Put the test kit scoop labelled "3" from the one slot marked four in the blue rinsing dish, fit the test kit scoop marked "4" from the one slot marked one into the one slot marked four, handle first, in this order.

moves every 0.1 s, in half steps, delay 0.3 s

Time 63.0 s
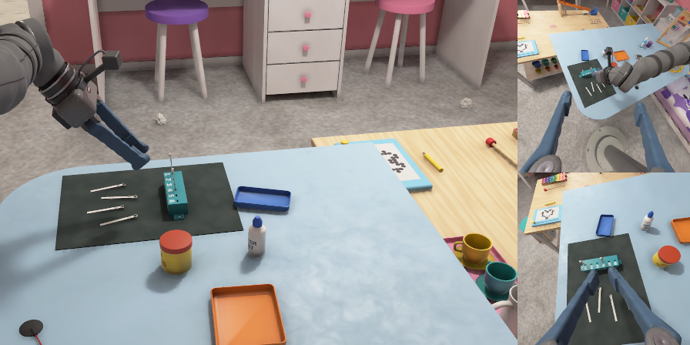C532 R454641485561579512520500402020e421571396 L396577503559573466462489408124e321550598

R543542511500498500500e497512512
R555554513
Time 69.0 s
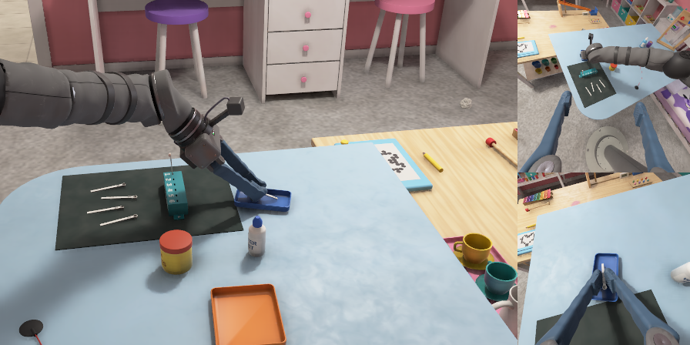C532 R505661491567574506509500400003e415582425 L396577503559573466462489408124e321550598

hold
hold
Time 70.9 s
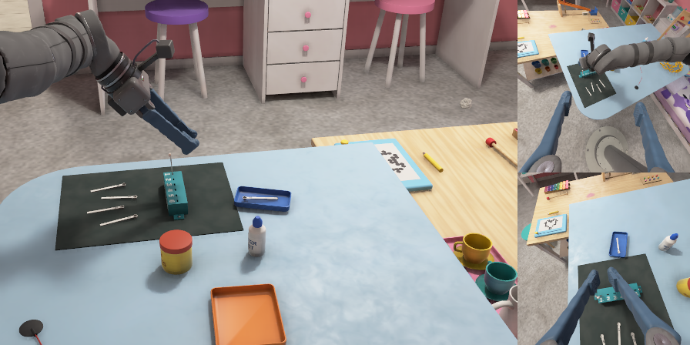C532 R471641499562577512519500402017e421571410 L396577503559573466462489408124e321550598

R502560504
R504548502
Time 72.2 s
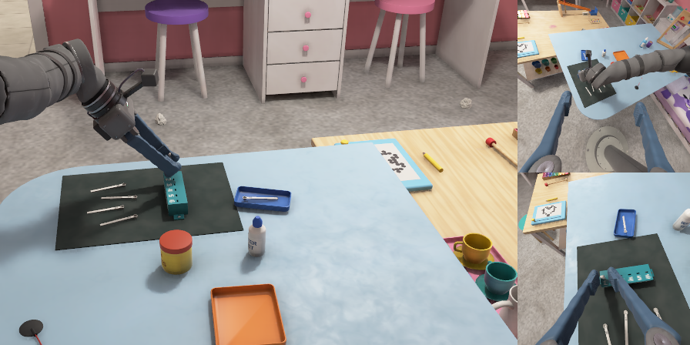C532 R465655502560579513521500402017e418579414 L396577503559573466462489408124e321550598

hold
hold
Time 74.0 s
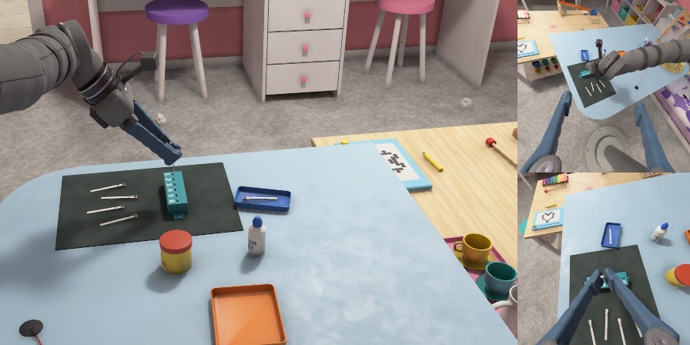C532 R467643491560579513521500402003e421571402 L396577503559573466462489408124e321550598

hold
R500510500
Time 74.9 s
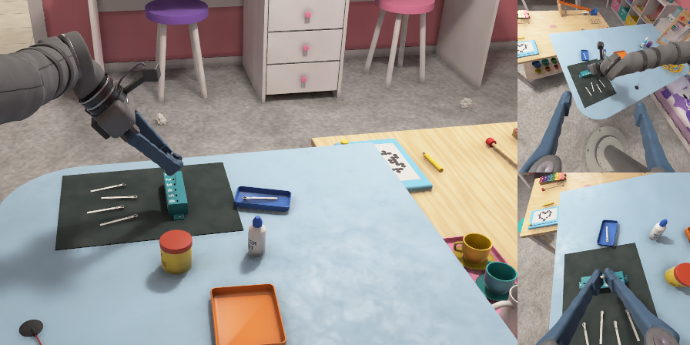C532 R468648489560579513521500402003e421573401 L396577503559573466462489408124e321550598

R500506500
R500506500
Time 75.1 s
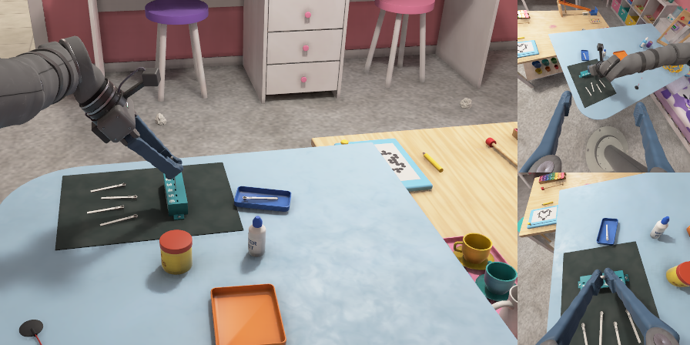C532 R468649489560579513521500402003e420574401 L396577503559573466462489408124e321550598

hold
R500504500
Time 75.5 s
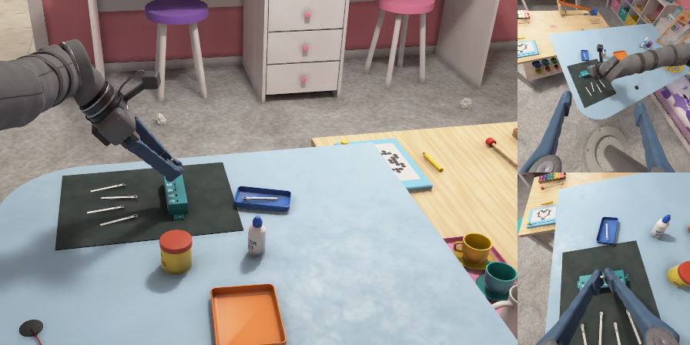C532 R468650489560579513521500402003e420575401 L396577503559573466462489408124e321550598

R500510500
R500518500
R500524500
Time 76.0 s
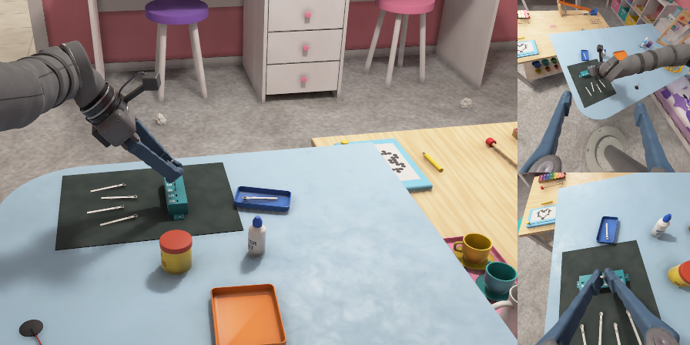C532 R468651489560579513521500402003e420575401 L396577503559573466462489408124e321550598

hold
R500502500
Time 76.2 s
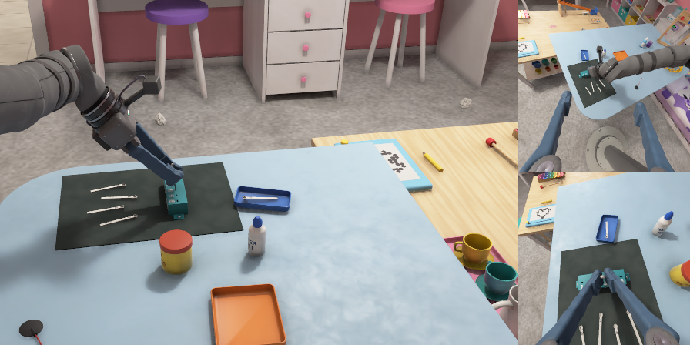C532 R468653489560579513521500402003e420576401 L396577503559573466462489408124e321550598

hold
hold
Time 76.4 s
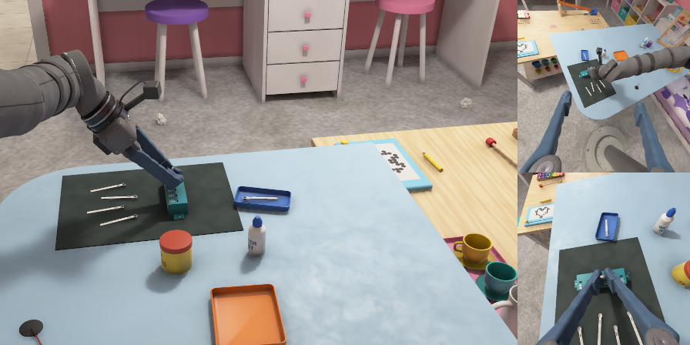C532 R468655489560579513521500402003e419577402 L396577503559573466462489408124e321550598

R500502500500500500516
hold
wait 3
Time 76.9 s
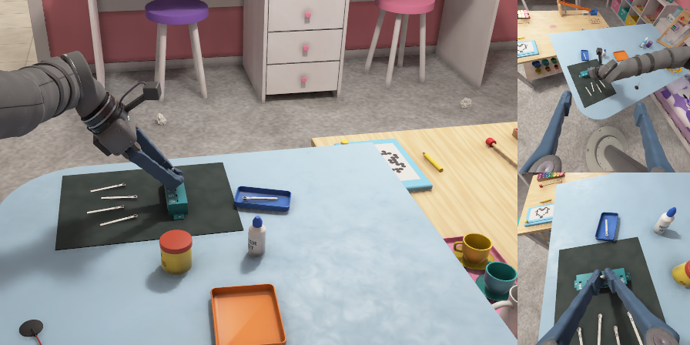C532 R468655489560579513521500402003e419578402 L396577503559573466462489408124e321550598

hold
hold
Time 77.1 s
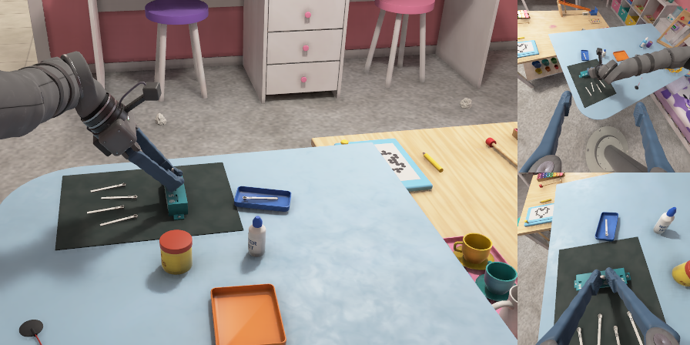C532 R468655489560579513521500402019e419578402 L396577503559573466462489408124e321550598

hold
R496486500
R492472498
R482448495
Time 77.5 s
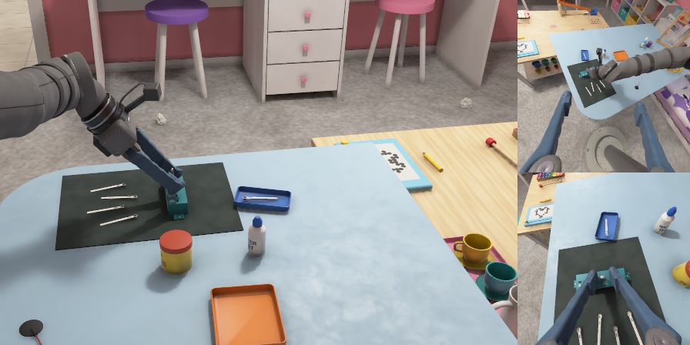C532 R468655489560579513521500402022e419578402 L396577503559573466462489408124e321550598

R472432492
R458418491
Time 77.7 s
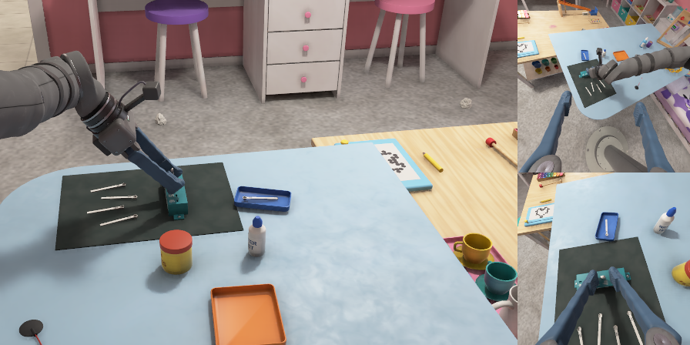C532 R467654489560579513521500402022e419578402 L396577503559573466462489408124e321550598

R451414489e511450479
R457428489
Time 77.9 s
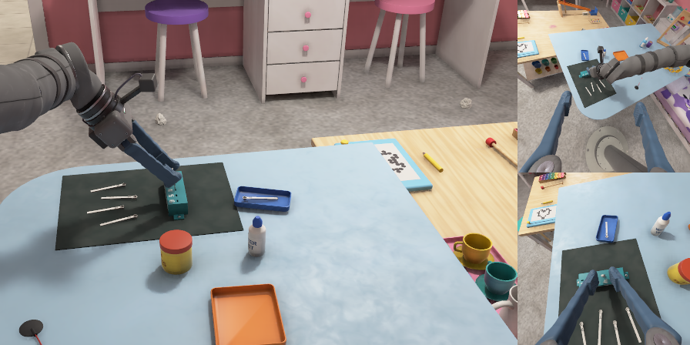C532 R466650488560579513521500402022e420576400 L396577503559573466462489408124e321550598

R466446492
hold
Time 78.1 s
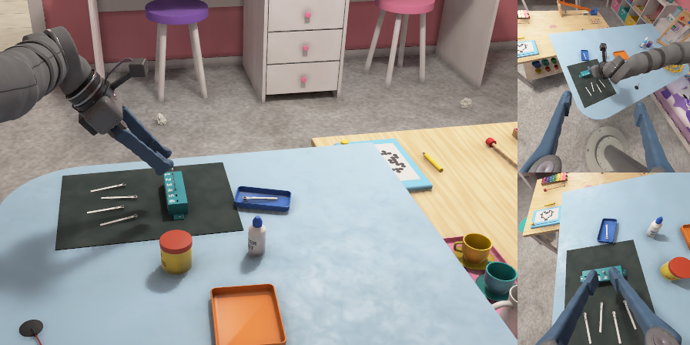C532 R462643488561578513521500402022e421573398 L396577503559573466462489408124e321550598

R490486497
hold
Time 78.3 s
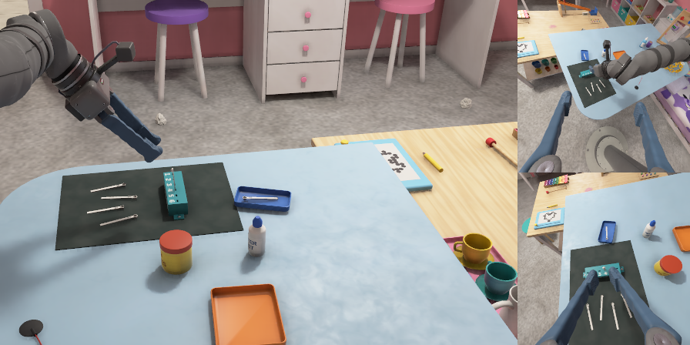C532 R459637487561578513521500402022e422569397 L396577503559573466462489408124e321550598

hold
hold
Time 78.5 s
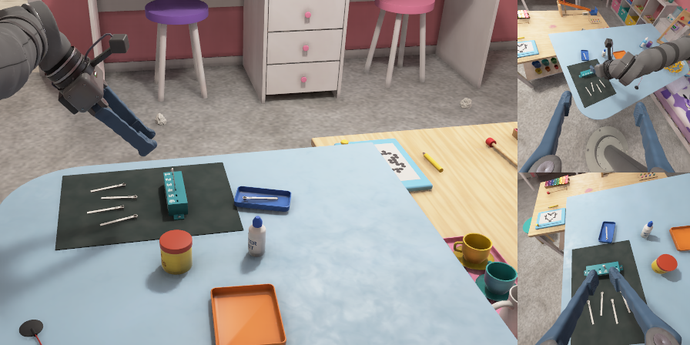C532 R457634486560579513521500402022e422567396 L396577503559573466462489408124e321550598

hold
hold
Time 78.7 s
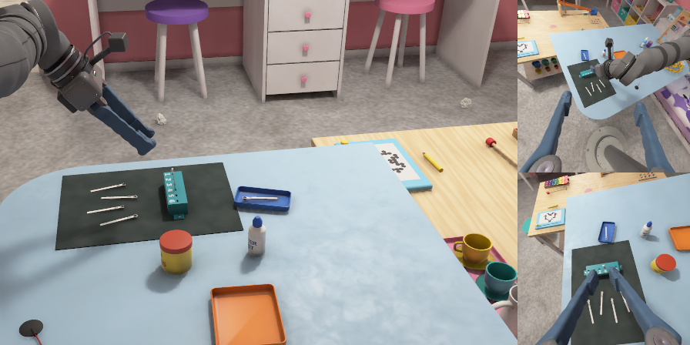C532 R457634486560579513521500402022e422566396 L396577503559573466462489408124e321550598

hold
hold
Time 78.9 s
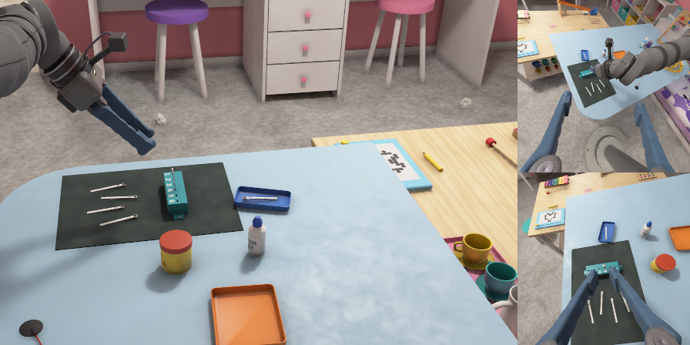C532 R457634486560579513521500402022e422566396 L396577503559573466462489408124e321550598

hold
hold
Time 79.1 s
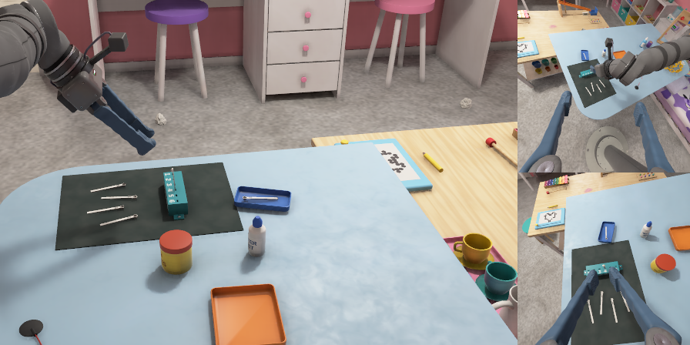C532 R457634486560579513521500402022e422566396 L396577503559573466462489408124e321550598

hold
hold
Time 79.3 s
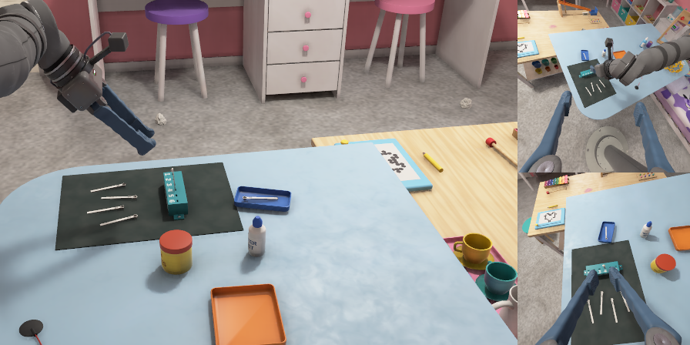C532 R457634486560579513521500402022e422566396 L396577503559573466462489408124e321550598

done
